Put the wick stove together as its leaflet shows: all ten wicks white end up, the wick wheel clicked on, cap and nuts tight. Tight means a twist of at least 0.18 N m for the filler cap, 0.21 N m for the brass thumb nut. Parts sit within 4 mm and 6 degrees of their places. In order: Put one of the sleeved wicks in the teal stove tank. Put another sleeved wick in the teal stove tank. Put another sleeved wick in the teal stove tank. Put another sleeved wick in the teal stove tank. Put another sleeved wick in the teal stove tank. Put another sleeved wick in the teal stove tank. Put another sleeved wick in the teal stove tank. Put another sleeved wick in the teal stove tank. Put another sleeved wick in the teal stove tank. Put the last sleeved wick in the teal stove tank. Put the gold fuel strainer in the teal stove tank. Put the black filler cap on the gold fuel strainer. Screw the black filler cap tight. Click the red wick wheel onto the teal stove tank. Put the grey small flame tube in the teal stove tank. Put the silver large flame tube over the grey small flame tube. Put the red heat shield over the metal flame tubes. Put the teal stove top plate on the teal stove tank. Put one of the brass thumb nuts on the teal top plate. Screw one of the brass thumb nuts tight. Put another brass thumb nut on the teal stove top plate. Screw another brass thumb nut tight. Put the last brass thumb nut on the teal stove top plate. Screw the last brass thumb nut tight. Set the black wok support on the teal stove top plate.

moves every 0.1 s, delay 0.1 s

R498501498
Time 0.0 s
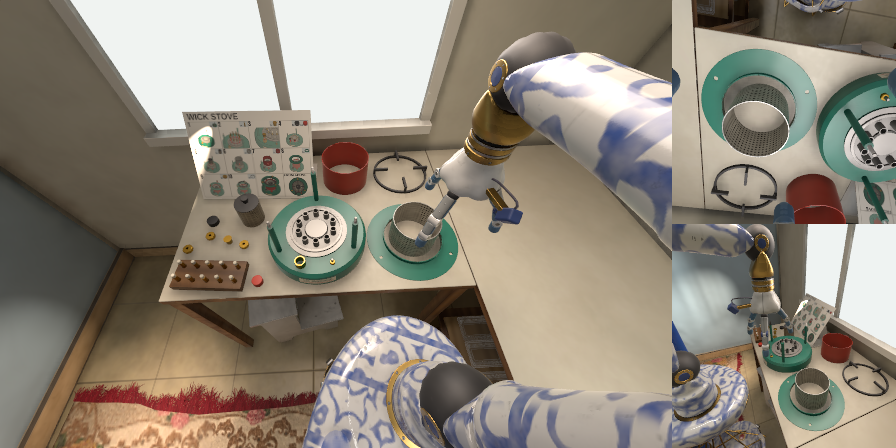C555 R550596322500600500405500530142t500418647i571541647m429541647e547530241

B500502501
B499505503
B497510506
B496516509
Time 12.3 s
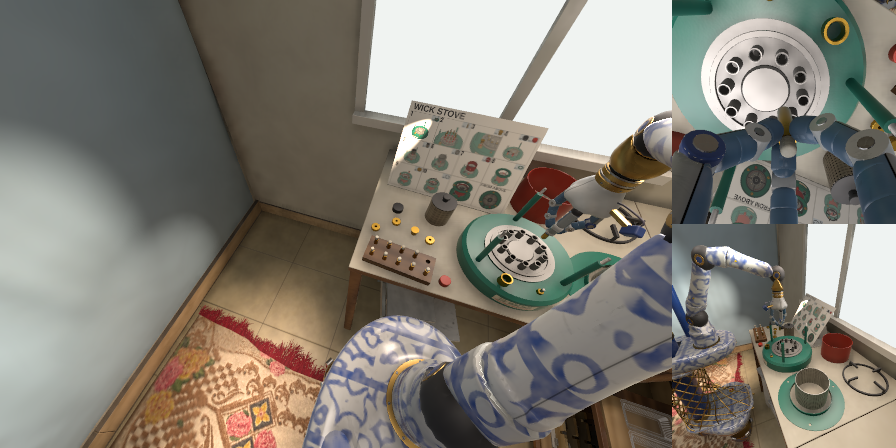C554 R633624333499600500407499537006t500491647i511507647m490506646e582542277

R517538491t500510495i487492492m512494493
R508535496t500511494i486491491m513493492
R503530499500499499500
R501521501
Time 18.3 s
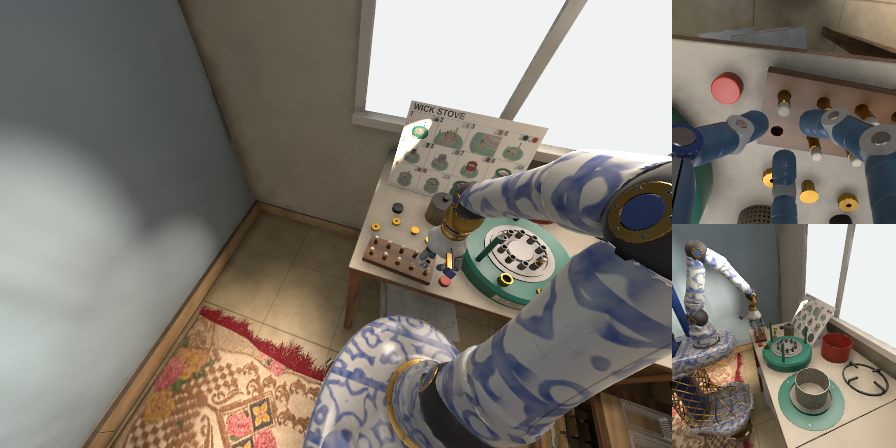C554 R565655329500600500426500568026t500479646i518510647m482511647e561534276

R499514501
hold
R500503502
R500502502
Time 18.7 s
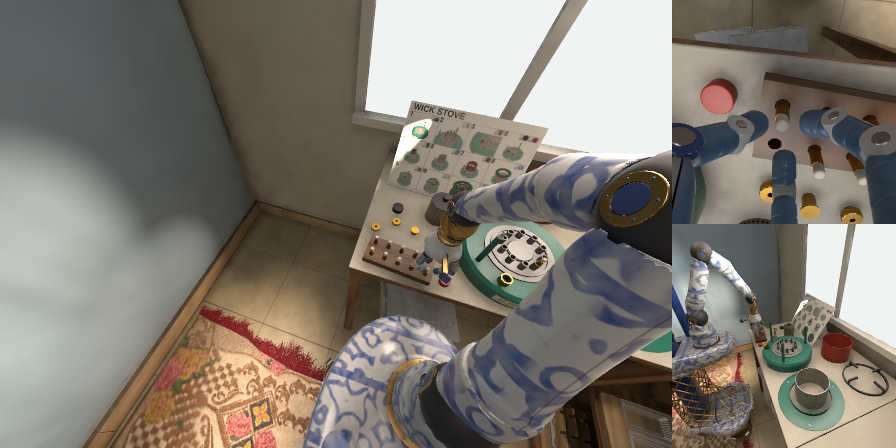C554 R565660329500600500426500568026t500479646i518510647m482511647e564536280

hold
R500503501t500502500i497499500m502498500
R500510501500500499500t500504500i495497500m504497500
R500517502t500504500m504497500e503501501
R500517502t500504500i495497500m505497500e503501501
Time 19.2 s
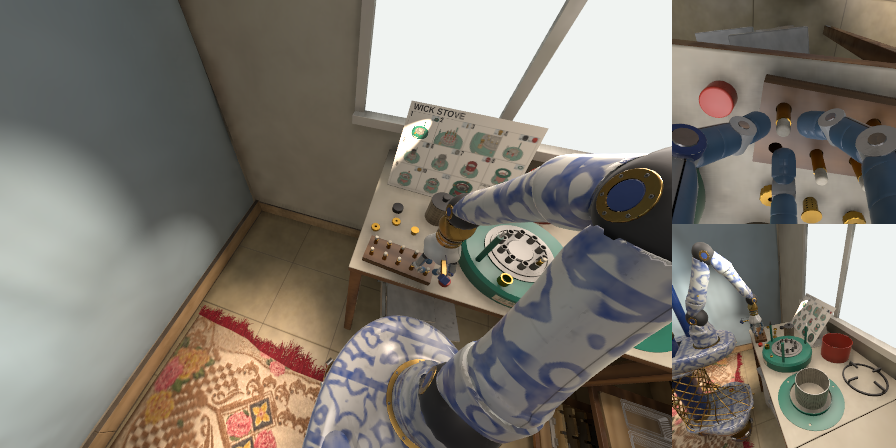C554 R565664329501600500426501568018t500482646i515508647m485508647e566538283

R500513501t500504500i495497500m505498500
R499508501t500504500i495497500m505498500
Rt500504501i495497500m505497500
Rt500505500m505497499
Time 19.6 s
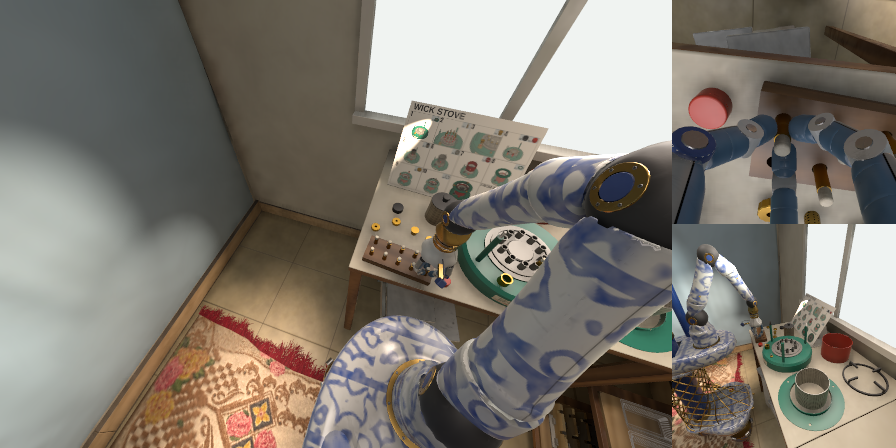C554 R565667329501600500426500568010t500486647i511506647m489507647e567539285

R500500501t500503498i494497497m505497497
R500495501t500507495i489494492m510494493
R500487502t500510493i484491489m514492490
R500476502i486492491
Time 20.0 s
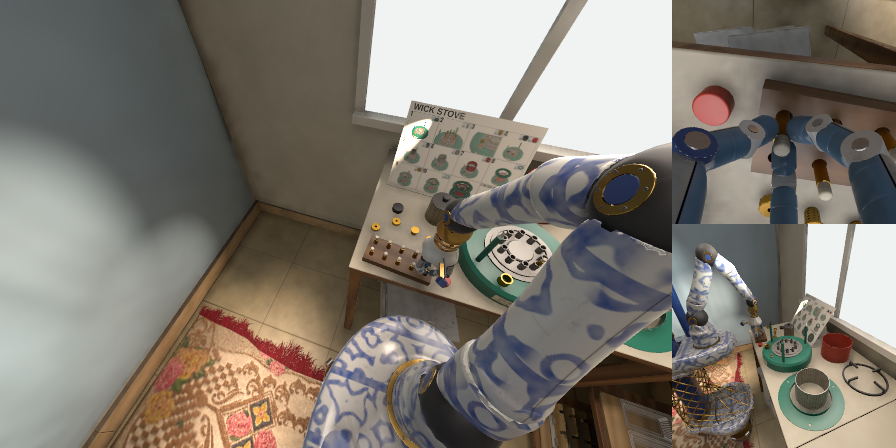C554 R565663329501600500426500568007t500487646i509505646m490505646e566538283

R500468501t500510495i487493492m513493492
R502460500499501500500
R505453499
R510452497499501501500
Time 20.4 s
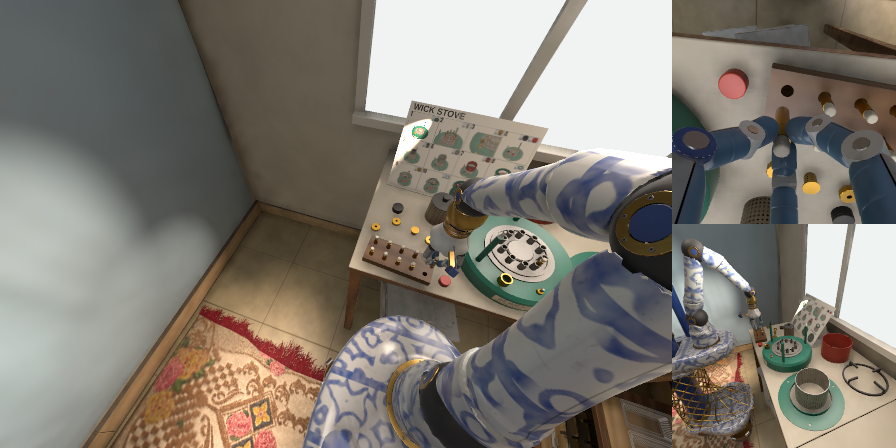C554 R566648329501600500427501568006t500487646i509505646m491505646e560533273

R515454494499502501500
R525462490499502500500
R535471486499502500500
R543485484
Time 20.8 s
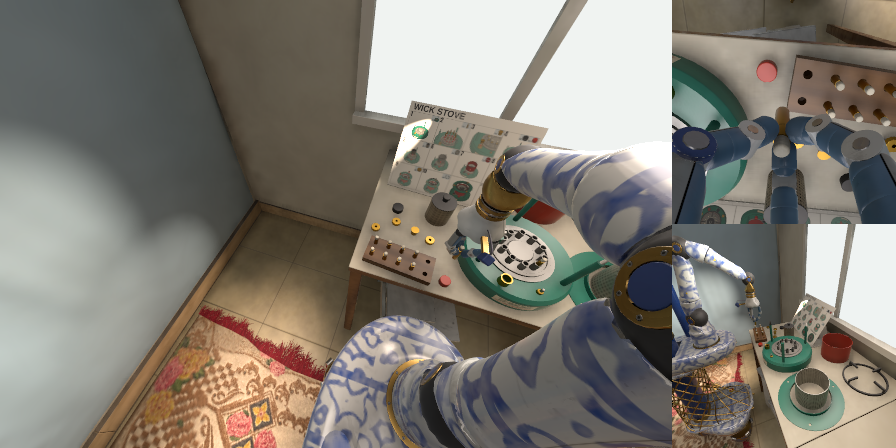C554 R578627324500600500429500570006t500487646i509505646m491506646e549530260

R547497485499502500500
R550502490
R552504497500502499500
R552504505
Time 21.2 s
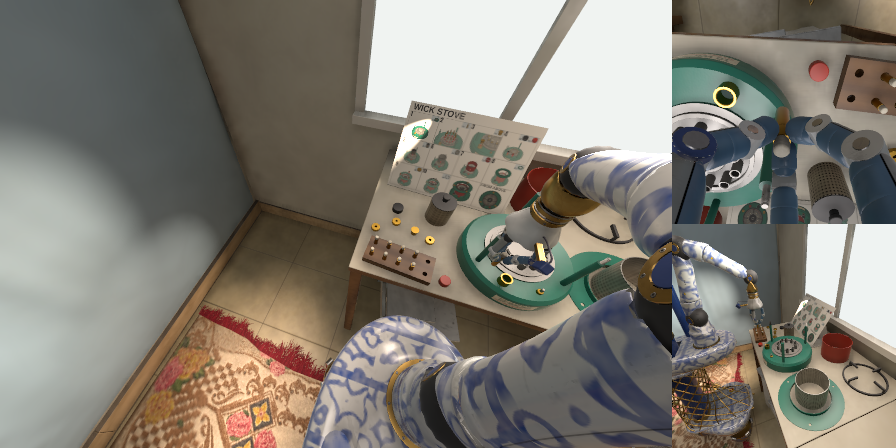C554 R599626319500600500431500572006t500487646i509505646m491506646e557531262

R551504512499502499500
R550507518
R546511522500502499500m512492493
R538520519
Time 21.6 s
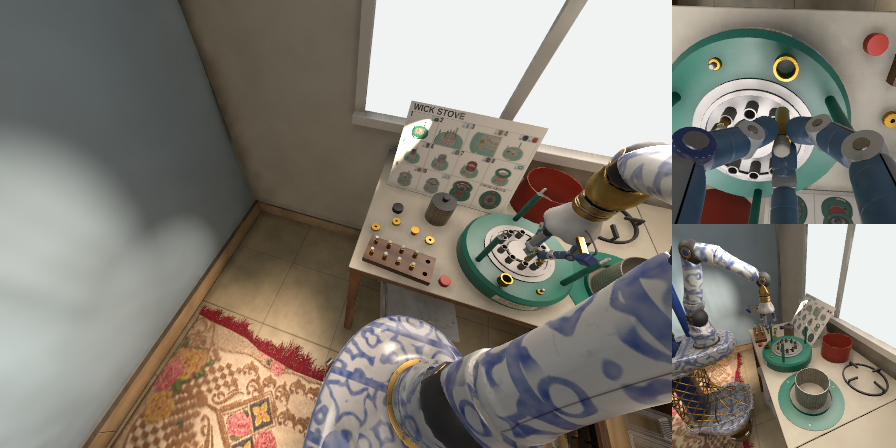C554 R621629326499600499433500574006t500487646i509505646m491505646e573536272

R529527515
R518529510501501499500
R508528506e508504499
R502521503e503500496
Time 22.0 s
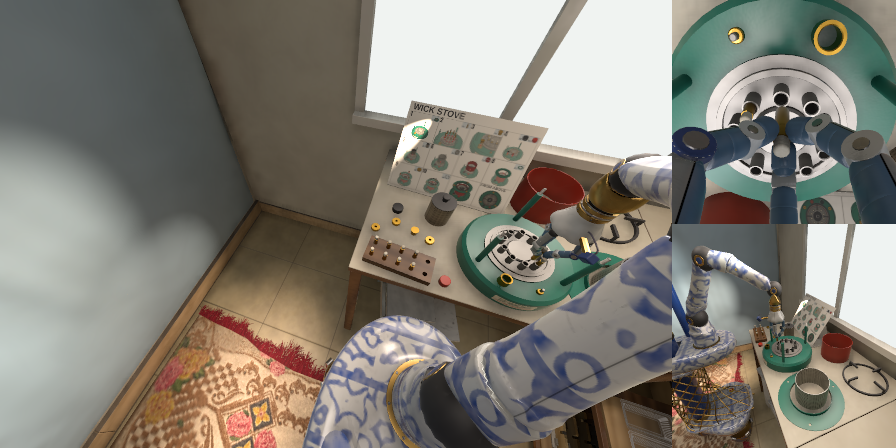C554 R629640330500600500434500575006t500487646i509505646m491505646e583542277

R501514502500500499500e498497495
R500508502
hold
hold
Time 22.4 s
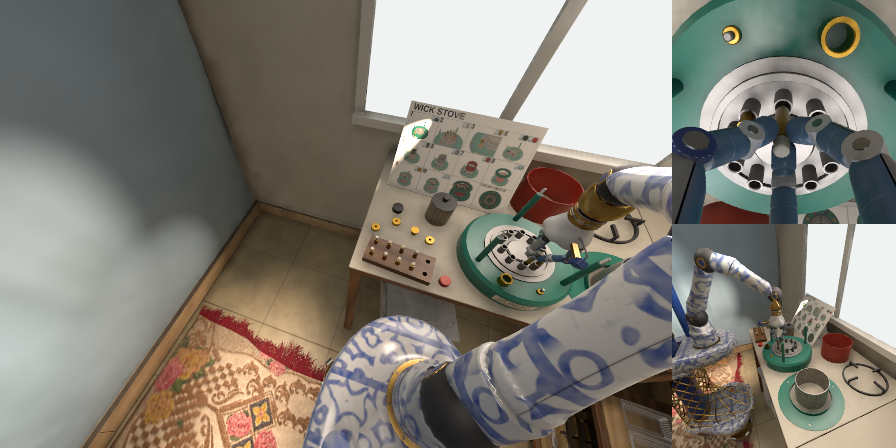C554 R629644330500600500434500575006t500487646i509505646m491505646e585543278

hold
R500502501
R500503501
R501504501
R501505501
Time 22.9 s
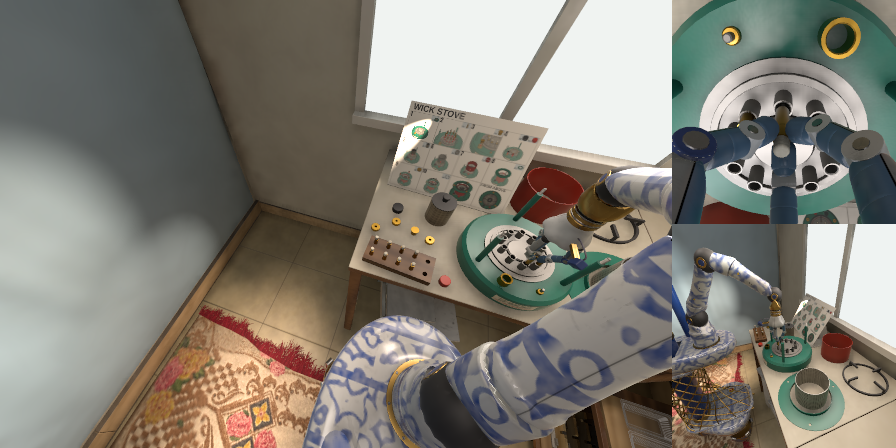C554 R630644330500600500434500575006t500487646i509505646m491505646e585543278

R500506501
R499506501
R500506502
R500507502
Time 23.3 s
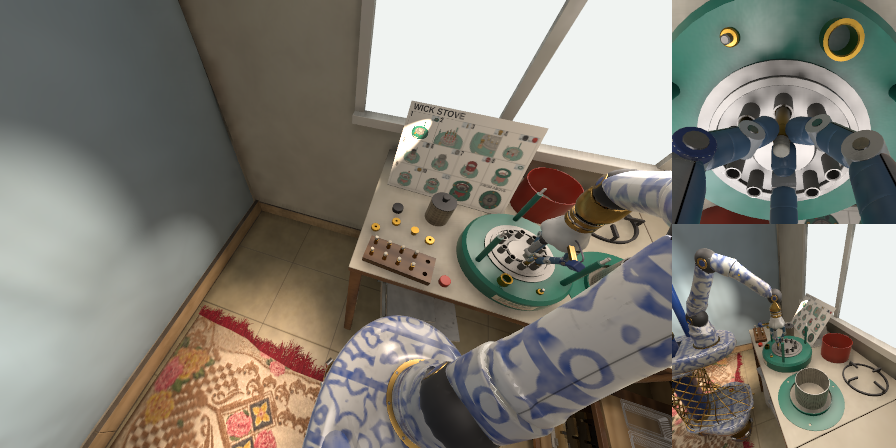C554 R629646330500600500434500575006t500487646i509505646m491505646e585544278

R500507501
R500506501
R500505501
R500506501
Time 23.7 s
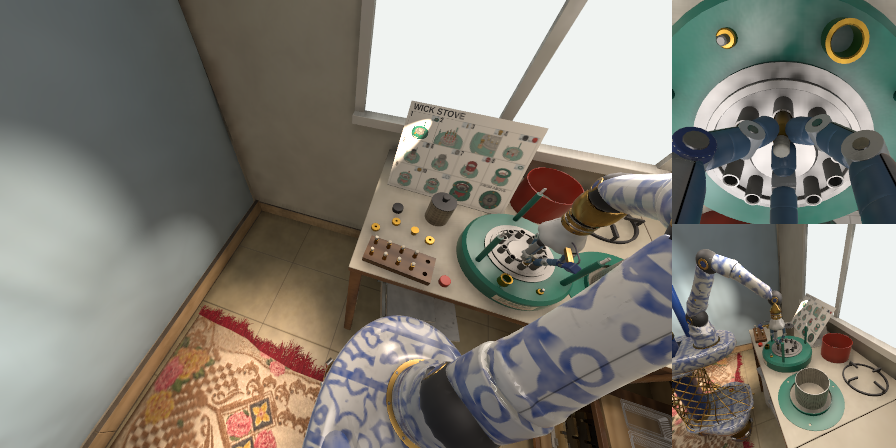C554 R629649330500600500434500575006t500487646i509505646m490505646e586545279

R500506501
R500506502
R501506502i488492492
R501506501
